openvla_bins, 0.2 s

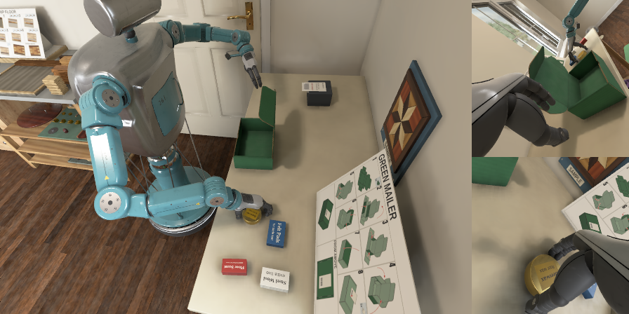R 59 201 894, 9 66 74, 98 -18 4, 86, tips 15 -3 124, 21 97 126, 5 98 125. L 92 -331 1145, 36 82 45, -13 -43 89, 46, tips 15 -16 125, 21 -78 125, 4 -78 126. Base. Camera 1561, -10 -66 -74

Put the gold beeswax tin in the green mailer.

128 128 128 128 128 128 203 128 132 128 128 126 128 128 125 128 128 128 128 128 128 128 123 128 128 128 128 128 128 128 128 128 128 128 128
